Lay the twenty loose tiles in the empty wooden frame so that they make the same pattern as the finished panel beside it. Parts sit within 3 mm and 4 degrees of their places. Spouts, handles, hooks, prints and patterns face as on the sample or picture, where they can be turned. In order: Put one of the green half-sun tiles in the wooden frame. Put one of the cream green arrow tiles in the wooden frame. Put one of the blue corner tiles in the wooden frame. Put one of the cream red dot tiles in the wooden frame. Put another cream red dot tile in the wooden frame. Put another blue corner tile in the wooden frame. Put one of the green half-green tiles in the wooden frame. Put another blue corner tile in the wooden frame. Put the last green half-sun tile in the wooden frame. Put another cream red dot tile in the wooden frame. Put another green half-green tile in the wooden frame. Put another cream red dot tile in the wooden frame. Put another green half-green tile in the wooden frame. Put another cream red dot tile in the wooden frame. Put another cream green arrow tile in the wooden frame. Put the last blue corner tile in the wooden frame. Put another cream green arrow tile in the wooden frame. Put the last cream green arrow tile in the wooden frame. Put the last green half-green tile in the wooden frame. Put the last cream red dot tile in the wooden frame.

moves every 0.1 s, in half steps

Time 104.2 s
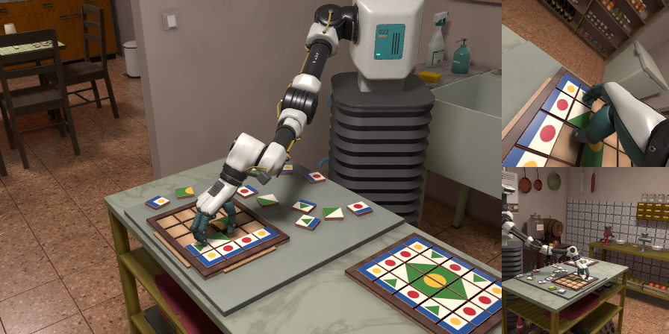C526 R473673507499600500417500445061t516509624i524587625m506584625r490541561l478540554e531620592

R504480502i500498500r500500504l500500503
R502466504l500500502
R495458511500496500500r500500502
R485462523500494500500i500499500r500500502l500500501
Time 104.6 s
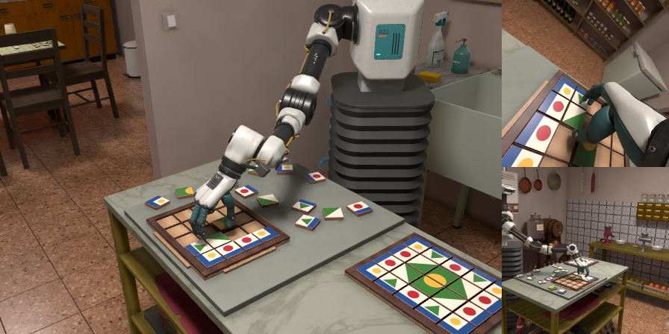C526 R472668508499600500418500443061t515509624i524585625m506584625r490541565l478540558e531621593

R472474537500492500500l500500501
R460488552500492500500r500499501
R446496567500492500500
R435496577500490500500
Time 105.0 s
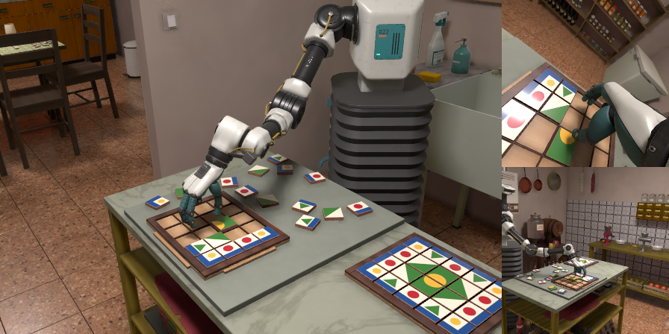C526 R463666519499600500421500439061t516509624i524585625m506584625r490540566l478540559e523627602

R426496585500490500500l501499501
R424494588500490498500
R424494592500490498500
R424494592500490500500
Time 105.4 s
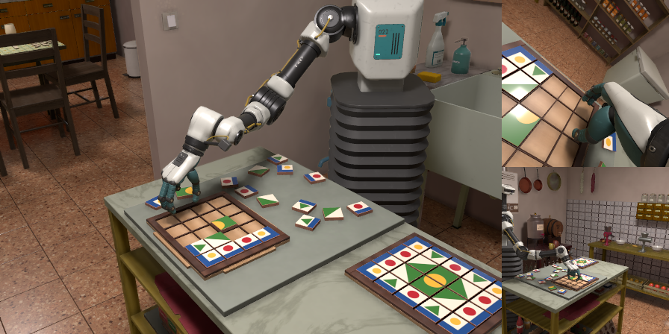C526 R447666536500600501425500433061t516509624i524585625m506584625r490540566l479539560e509629619

R428496587500492500500
R435498577500492500500
R442502568500490500500
R449510561500490500500
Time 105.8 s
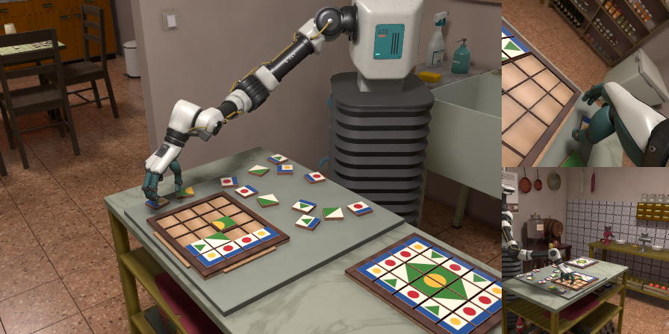C526 R434667551500600501430500429061t516509624i524585625m506584625r490540566l479539560e496624635

R461516548500492500500
R470518537498494500500
R479516528498494500500
R483512522
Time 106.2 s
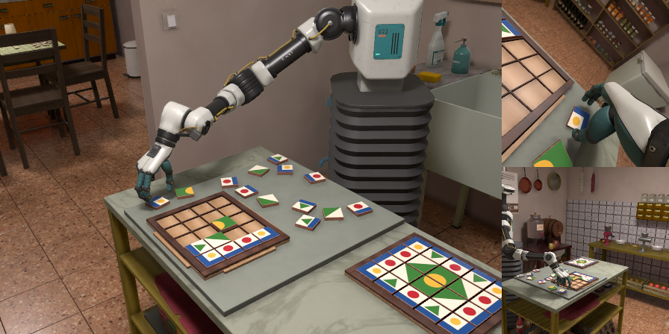C526 R428671558500600500433500425061t516509624i524585625m506584625r490540566l479539560e492621642

R492510515500498500500
R497506510
hold
R502498502
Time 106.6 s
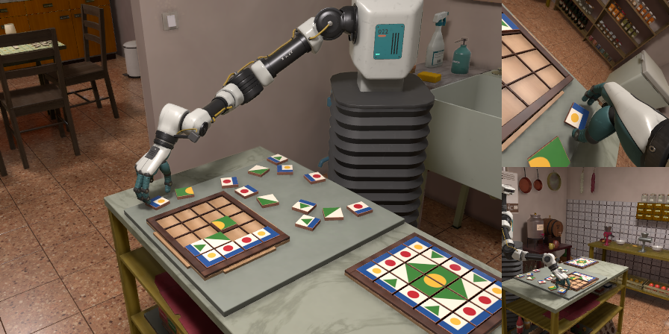C526 R426672560500600500434500425061t516509624i524585625m506584625r490540566l479539560e492620643

hold
R502496502
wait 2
R502502502
R504510502
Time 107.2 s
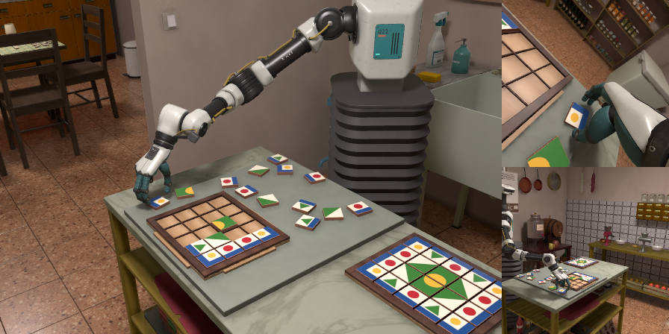C526 R426673560500600500434500425061t516509624i524585625m506584625r490540566l479539560e492621643

R504518502
R504518500500498502500
R502514500
R502506500
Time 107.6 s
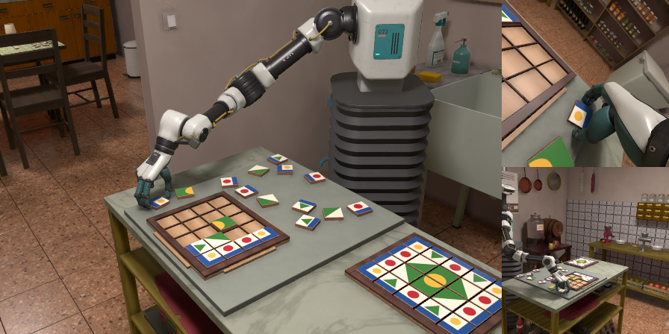C526 R426677560499600500434500425061t516509624i524585625m506584625r490540566l479539560e493622642

R502502502
hold
hold
hold
Rt499510500i500495500m500495500
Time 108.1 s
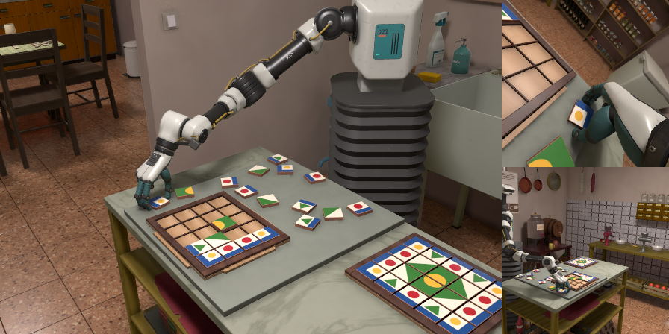C526 R426678560499600500434499425060t515509625i524584625m506584625r490540566l479539560e494623641

hold
Rt500504500i500495500m500495500
Rt500504500i500495500m500495500
Rt500499500i500499500m500499500
Rt500505500i500499500m500499500r500500499l500500499
Rt501510498i499497499m500498499r500500497l500500498
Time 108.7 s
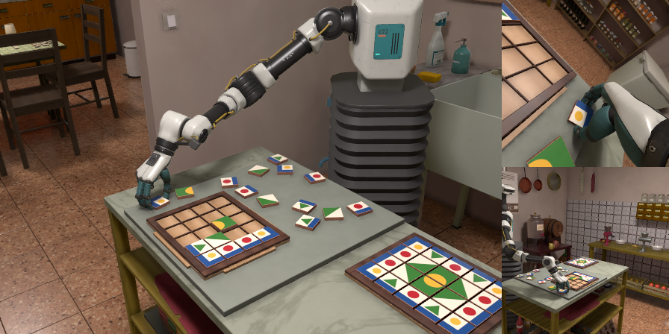C526 R426678560499600500434500425049t515515625i524579626m506579625r490540566l479539560e494623641

Rt501512498i499496499m500496499l501500497
R504488500i499495500m500495499r500500497
R504472500t500511499i500493500m500493499r500500497l501501497
R504458496500502500500r500500497
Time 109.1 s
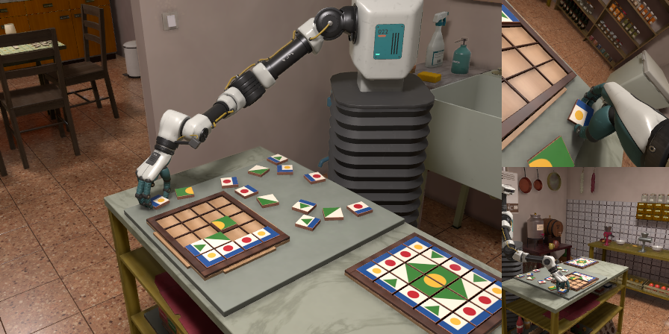C526 R426677560499600500434500425046t515517624i523579625m506579625r490540563l479539557e493622642

R507454489500506500500r500500497l500500498
R515458473500508500500t501512498r500500497l500500498
R523464458500510500500
R528472443500512500500r500501498l500501498
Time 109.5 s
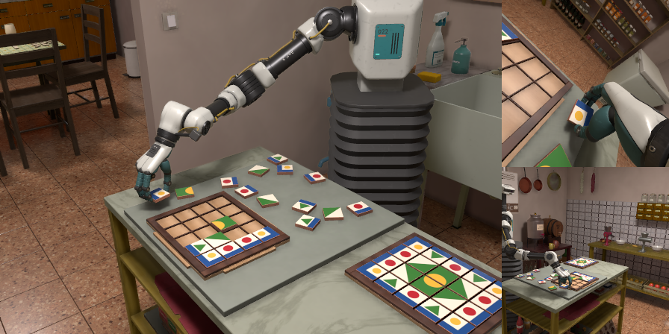C526 R428669555500600500431500428046t515517624i524578626m506578625r491540559l479540553e494622638

R532478431500514500500
R532486429500514500500
R531496435500512500500r499501499l500501499
R526506446500512500500
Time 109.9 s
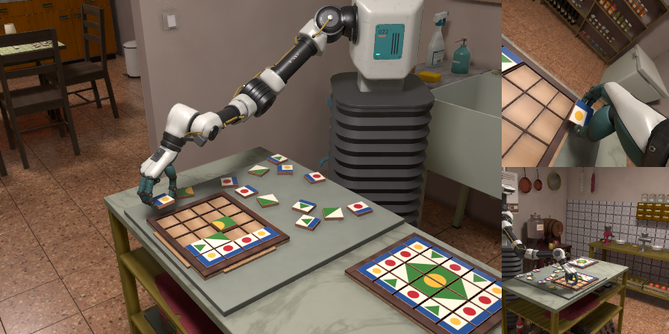C526 R434666541500600500424500435046t515517624i524578626m507578625r490541557l479541552e502624621

R521514458500512502500
R515516469500510502500r500501499
R512514479500506502500
R509510487500504500500
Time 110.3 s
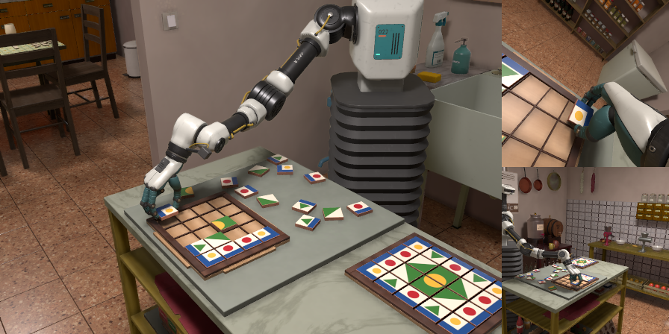C526 R437670534500600500420500440046t515517624i524578626m507578625r490542556l478541551e508622611

R507506493r500502499
R506502497500502500500
hold
R504496502
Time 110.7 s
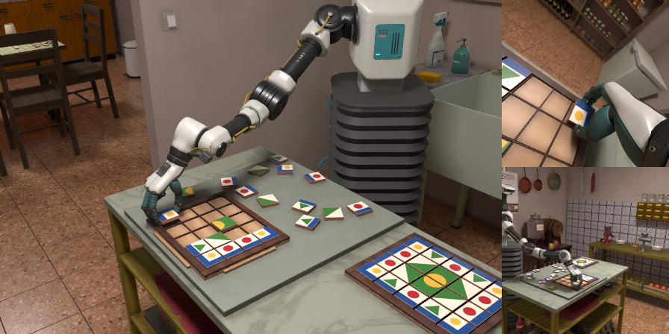C526 R438672532500600500419500441046t515517624i524578626m507578625r490543556l478541551e510621608

hold
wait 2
R504498502
R506502503
R506504503
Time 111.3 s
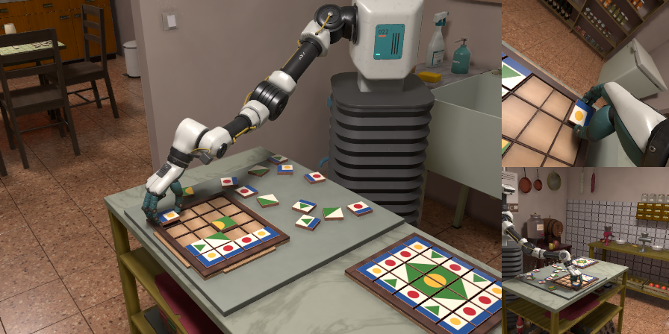C526 R438673532500600500419500441046t515517624i524578626m507578625r490543556l478541551e510621608

R506506505
hold
R504500504
hold
hold
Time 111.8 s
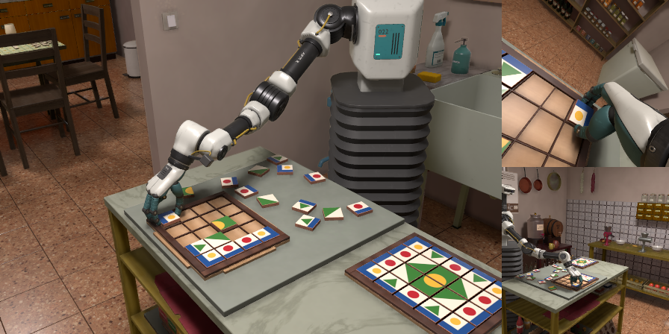C526 R438674532500600500419500441046t515517624i524578626m507578625r490543556l478541551e510622609

Rt501511498
Rt500505500i500497500m500497500
Rt500499500i500501500m500501500
Rt500498500i500503500m500503500
Rt500496500i500505500m500505500
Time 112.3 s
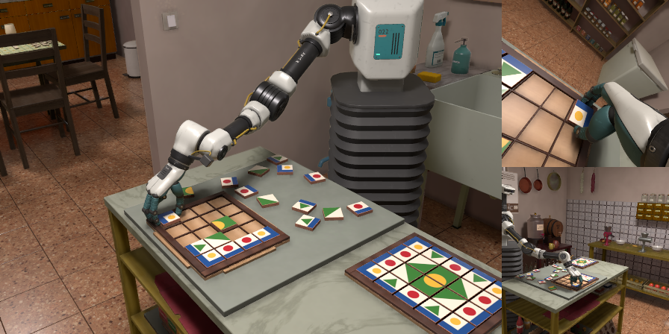C526 R438674532500600500419500441050t515514624i524580626m507580625r490543556l478541551e510622609

Rt500494500i500506500m500507500r500498502l500499502
Rm500505500r500499504l500499503
Ri500501500r500498507l501497504
Rl501499505
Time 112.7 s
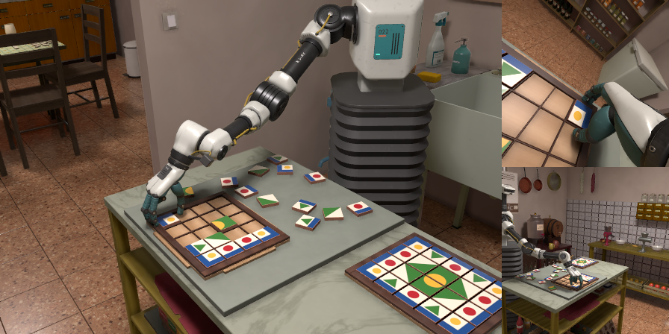C526 R438674532500600500419500441061t515509624i524585626m507585625r490541561l479539555e510622609

R504486502r500500503
R504470502r500500502l500500503
R503458508500504500500m500499500r500500502
R504454519500508500500l500500502
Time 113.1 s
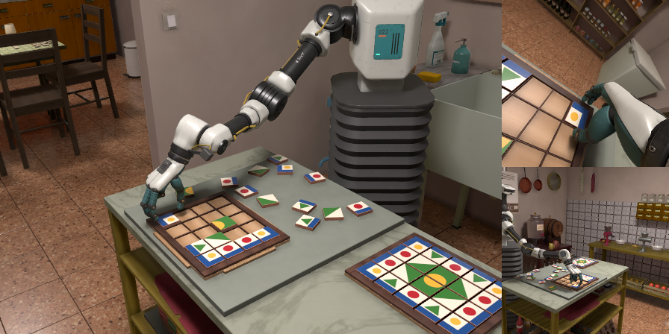C526 R438669533500600500418500442061t515509624i524584626m507585625r490541565l479539559e509622610

R506464537500512500500t500501500r500500502
R510480555500514500500r500499501
R512492574500516500500
R515496588500518500500
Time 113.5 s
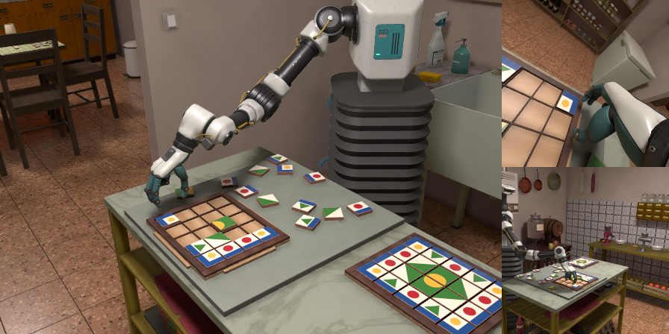C526 R440666542500600500414500450060t515509624i524584626m507585625r490540566l479539560e505628623

R514496594500518500500
R516498594500516500500
R515502586500516500500
R514508576500516498500
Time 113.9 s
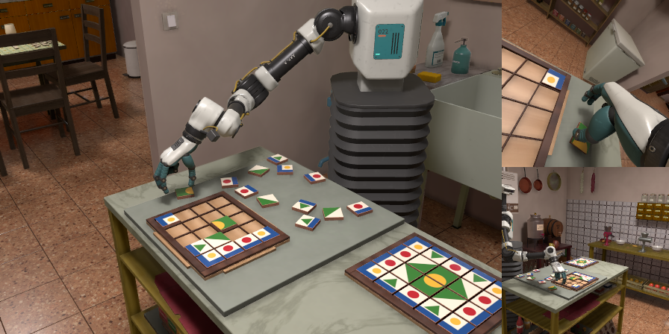C526 R443667562499600500408499462060t515509624i524584626m507585625r490540566l479539560e496627646

R511514562500516498500
R509518549500514498500
R506518537500512500500
R505516527500510500500
